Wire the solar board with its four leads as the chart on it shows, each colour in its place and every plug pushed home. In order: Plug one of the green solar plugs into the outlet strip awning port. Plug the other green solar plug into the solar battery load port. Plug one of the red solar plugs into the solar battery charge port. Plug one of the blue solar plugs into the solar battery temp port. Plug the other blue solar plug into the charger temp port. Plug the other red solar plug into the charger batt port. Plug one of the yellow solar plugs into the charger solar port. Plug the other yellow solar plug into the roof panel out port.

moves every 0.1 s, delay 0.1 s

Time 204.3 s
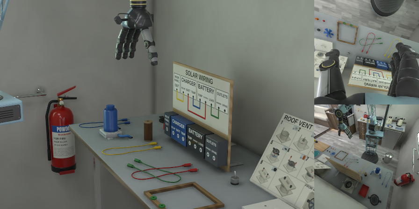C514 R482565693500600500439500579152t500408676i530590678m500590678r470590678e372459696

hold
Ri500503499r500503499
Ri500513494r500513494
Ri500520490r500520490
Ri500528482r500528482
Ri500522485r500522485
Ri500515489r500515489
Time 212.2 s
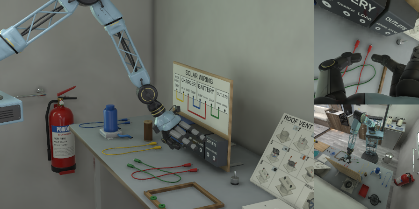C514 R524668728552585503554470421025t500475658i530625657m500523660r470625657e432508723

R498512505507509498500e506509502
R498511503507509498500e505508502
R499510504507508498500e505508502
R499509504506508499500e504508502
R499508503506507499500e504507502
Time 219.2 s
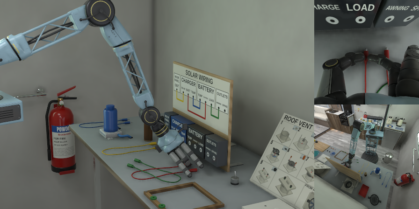C514 R530689737558581505525489404006t500483659i530617664m500512661r470622660e441527729

R497480498500499499500
R496466497501499496500
R495458496502498493500
R497448495502496489500
R498442495503494486500e482461478
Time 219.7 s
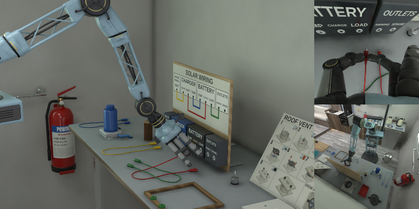C514 R529671735565575509527488404006t500483659i530616664m500512661r470621660e435513723

R499438495504493484500
R500437495504493483500
R502437495504492483500
R501437497504490483500
R501437498504489484500e482473471
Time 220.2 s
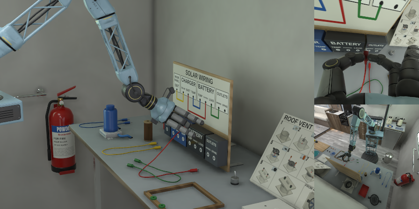C514 R529638733582553523536485408006t500483659i530616664m500512661r470621660e426495710

R501436499505488485500e480474472
R502436501505487486500
R500437503504485487500
R497438510504484488500
R492440517505483489500
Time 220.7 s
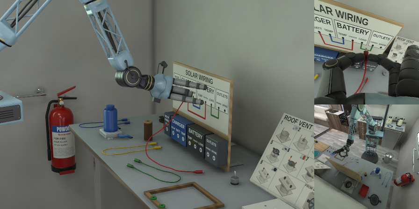C514 R529605735584531545552481417006t500483659i530616664m500512661r470621660e414482696

R486446526505482491500
R482452532504481494500
R477459540503481496500
R474466545503482497500
R471473550503483498500
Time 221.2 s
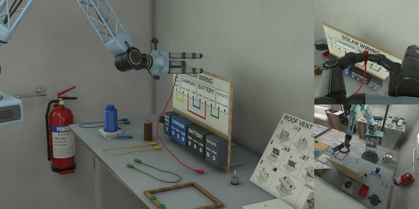C514 R518581753568519570573479435006t500483659i530616664m500512661r470621660e404474691

R469479551502483499500e490493508
R467486553501484499500e492495511
R466491553501485499500
R467496551501487500500
R469498546500488500500
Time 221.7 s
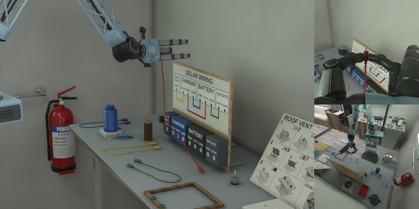C514 R501574779549517586587479455006t500483659i530616664m500512661r470621660e399471696

R474500538500490500500
R481500529500493500500
R487501519500495500500
R492500512500497500500
R494500507500498500500
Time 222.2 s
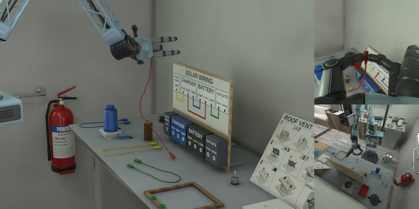C514 R491574793538517591591479465006t500483659i530616664m500512661r470621660e399471700

R496500505
R498500503500499500500
hold
hold
hold
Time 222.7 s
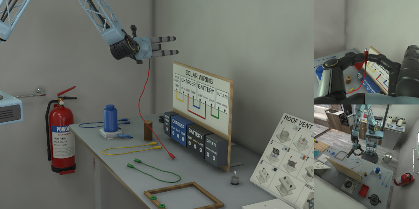C514 R490574795537517591592479466006t500483659i530616664m500512661r470621660e399472700

hold
hold
hold
hold
hold
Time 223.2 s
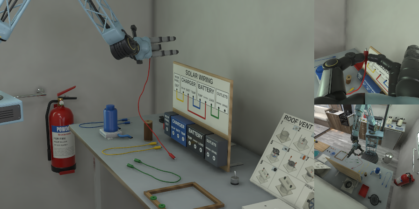C514 R490574795537517591592479466006t500483659i530616664m500512661r470621660e399472700

hold
hold
hold
R492505501
R483511503499500501500
R472518504
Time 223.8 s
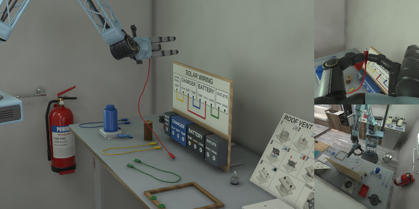C514 R488576795537517591592479467006t500483659i530616664m500512661r470621660e399471700

R465522505498501501500
R459530505496502502500
R455536506495502502500
R453542505494502503500
R455545504494503503500
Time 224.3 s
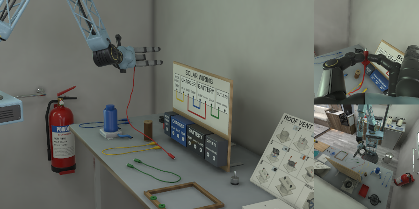C514 R468590797539523589591479465006t500483659i530616664m500512661r470621660e397471705

R458548502493505504500
R460550501492506504500
R465553500491506505500
R471555499490507506500e514519535
R479559500489508507500e515523539
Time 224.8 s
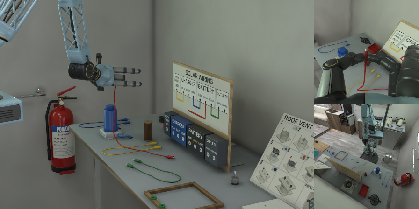C514 R448616797545537581589481459006t500483659i530616664m500512661r470621660e404479719

R487561503488509507500
R499561506487510508500
R509560507487511509500
R517558509488511510500
R522557510488511510500
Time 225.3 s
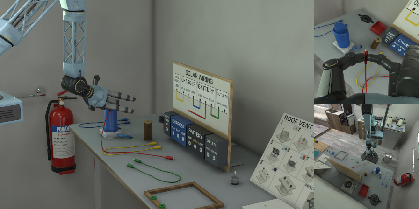C514 R446648799550559563584483449006t500483659i530616664m500512661r470621660e413494738

R526556513488510510500
R526554516489509510500
R527548519491508510500e505531531
R527542520493507509500
R521533518495505507500
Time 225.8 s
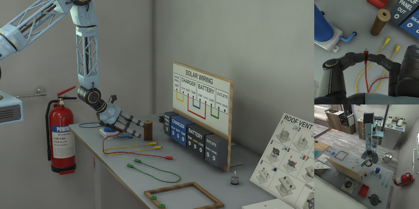C514 R459676806547577544578487439006t500483659i530616664m500512661r470621660e418511753

R515525514496503504500
R509516509498501502500
R505512505
R503508502
R502505502
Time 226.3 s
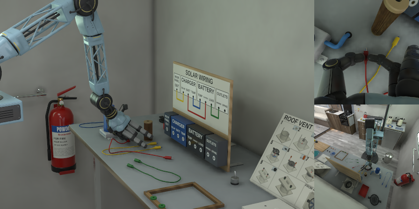C514 R465687812544581538576489436006t500483659i530616664m500512661r470621660e420519758

R501502501
R500501500
hold
hold
hold
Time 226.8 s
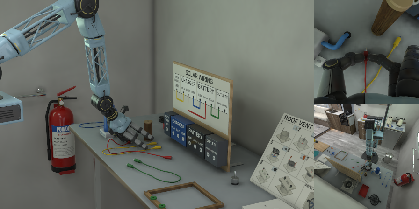C514 R465688812544581538576489436006t500483659i530616664m500512661r470621660e420520758

hold
hold
Rt500501499i500505496m500502499r500504497
Rt500497499m500506499
Rt500493499i500505496m500511499
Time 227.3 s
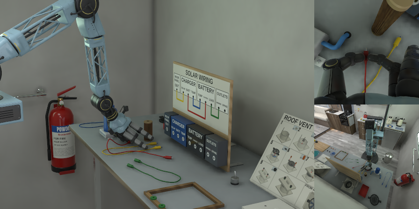C514 R465688812544581538576489436006t500483658i530618663m500513660r470622659e420520758

Rt500491500i500505496m500512500
Rt500494500i500504496m500507500
Rm500502500
Ri500504497
Ri500503497
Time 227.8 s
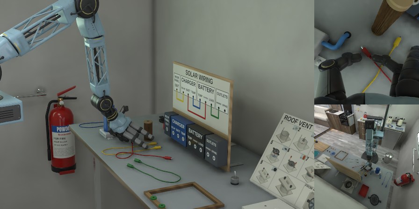C514 R465688812544581538576489436025t500476657i530621660m500524660r470625657e420520758

Ri500504496
Ri500502498
Ri500501499
R500498500t500498500m500502500
R501490498501499499500
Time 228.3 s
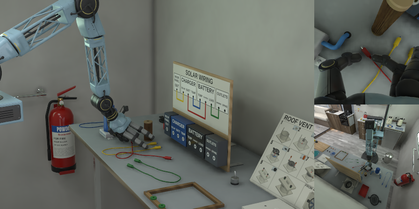C514 R465688812544581538576489436025t500475658i530625657m500523660r470625657e420520758

R501482495502496498500
R503479488504491497500e510486474
R506481482507487495500e516490468
R507485479509485495500e521496463
R505489478510484495500e528503456
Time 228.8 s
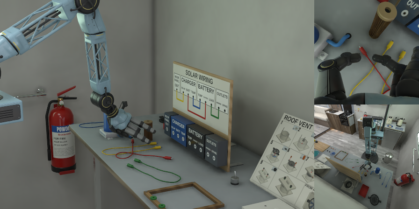C514 R467679807543576550584488446029t500473658i530625657m500525660r470625657e425514746

R506491478510483495500e533508448
R506492477511483496500e534511442
R507493477510482497500
R507494476510481498500
R508494477510481498500
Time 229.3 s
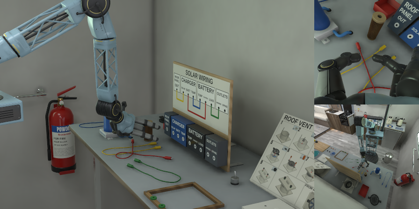C514 R470674797530563572595488471029t500473658i530625657m500525660r470625657e440518720

R508495476508482499500e518514453
R508495477506482500500e510509474
R507496477505482500500e505507492
R509496475505480501500e503509507
R510497471504477501500e502512519
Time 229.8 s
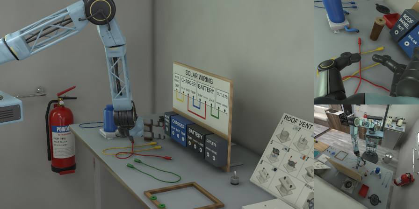C514 R473671786506554584599488500029t500473658i530625657m500525660r470625657e445523709

R511496468502474501500e502516528
R512496465500471500500e504520526
R514497461497469500500
R514499459494468498500
R513500461492469496500
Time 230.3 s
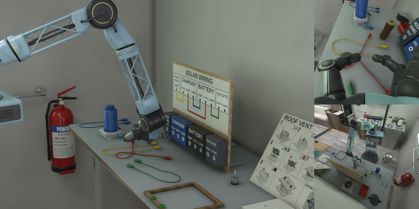C514 R479669767466554577588488547029t500473658i530625657m500525660r470625657e447531719

R511501464489470492500
R510504466488472489500
R509506469488474487500
R507509472489478486500
R503512479492482488500
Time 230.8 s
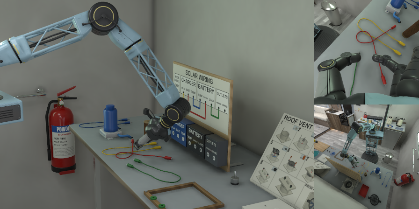C514 R483672749447573544553488584029t500473658i530625657m500525660r470625657e444533728

R500515485494487491500e495499511
R498516492496492494500
R497513498
R497509501
R498506501
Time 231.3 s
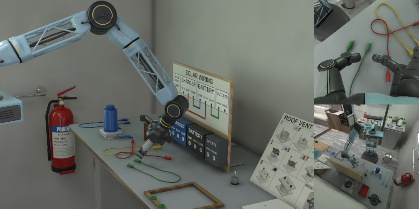C514 R483679743450581530538489592029t500473658i530625657m500525660r470625657e443534731

hold
hold
hold
hold
R496503504
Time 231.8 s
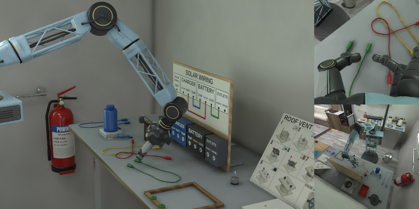C514 R483680743450581530538489592029t500473658i530625657m500525660r470625657e443534731

R492507508
R489512512
R489514512
R490514510
R492512508
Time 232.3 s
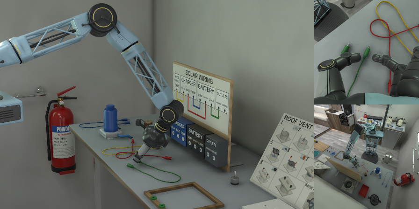C514 R478685748450581530538489592029t500473658i530625657m500525660r470625657e443536735

R495509505
R497506503
hold
hold
hold
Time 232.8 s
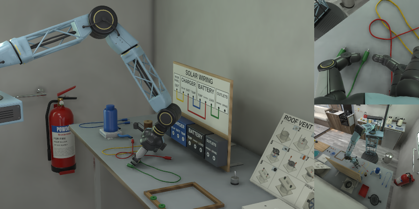C514 R476688750450581530538489592029t500473658i530625657m500525660r470625657e443538736

R500500500t500504500m500497500
R499500500t500506500m500495500
hold
Rm500495500
R500500500t500503500m500495500
Rm500495500
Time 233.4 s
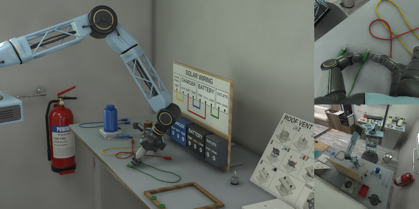C514 R476688750450581530538489592017t500479658i530625657m500519660r470625657e443538736

Rt500503500m500495500
Rt500503500m500495500
Rt500504500m500495500
Rt500504500m500495500
Rt500501499m500498499r500499501
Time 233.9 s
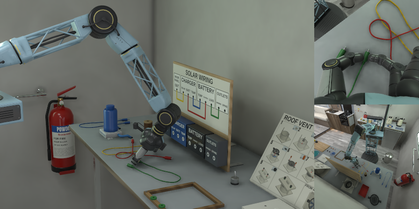C514 R476688750450581530538489592007t500482658i530625657m500513660r470625657e443538736

Rt500502498i500495504m500495497r500495504
Rt500502497i500493506m500495496r500493506
Rt500505497i500493506m500493496r500493506
Rt500505498i500492506m500493497r500492506
Ri500492506r500492506
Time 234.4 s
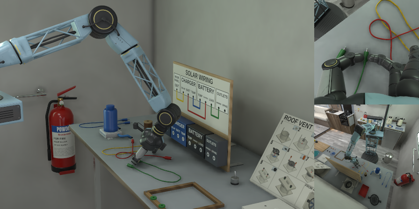C514 R476688750450581530538489592007t500482658i530617663m500512660r470617663e443538736

Ri500492506r500492506
Ri500492505m500492496r500492505
Rt500506497i500492505m500490495r500492505
Rt500507496i500492505m500489494r500492505
Rt500508495i500492505m500488493r500492505
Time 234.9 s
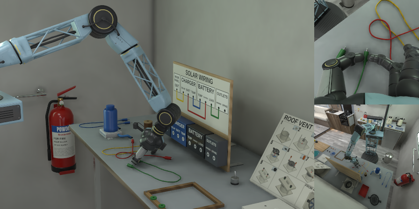C514 R476688750451581531538488592006t500482658i530605671m500512660r470611667e443538736

Rt500509495i500492504m500486492r500492505
Rt500510495m500485492r500492505
Rt500510494m500484491r500492505
Ri500497501r500492505
Ri500508496r500507495
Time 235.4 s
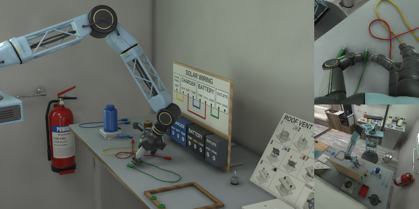C514 R476688750451581531538488592006t500482658i530596675m500512661r470610668e443537736

Ri500509495r500509494
Ri500509495r500509494
Ri500509494r500508493
Ri500509494
Ri500509494r500503497
Ri500509494r500503497
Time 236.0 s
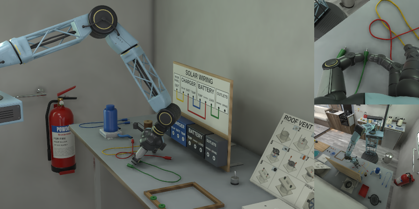C514 R476688750451581530538489592006t500483658i530611667m500512661r470618663e443538736

Ri500509494r500504497
hold
hold
R501491500501501501500
R504480499502503501500e499486490
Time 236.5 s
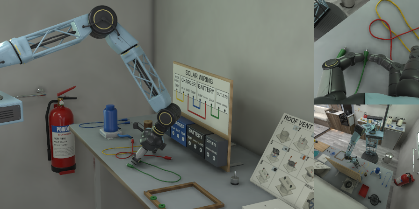C514 R476688750450581530538489592006t500482658i530621660m500512661r470620661e443537736

R511471497505509503500e503485479
R517469495509516506500e508489467
R524471494513522508500e513495456
R527473493515526508500e515498448
R529476491517528507500e513499447
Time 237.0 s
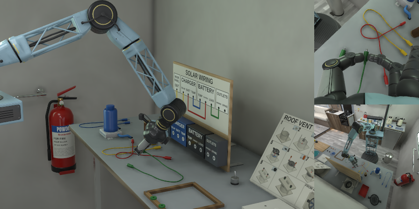C514 R484674749454572553560482578006t500482658i530621660m500512661r470621661e447532719

R529479490517529504500e509497449
R530482488516529500500
R530484486514530497500
R530487484511532495500
R530491482508533493500
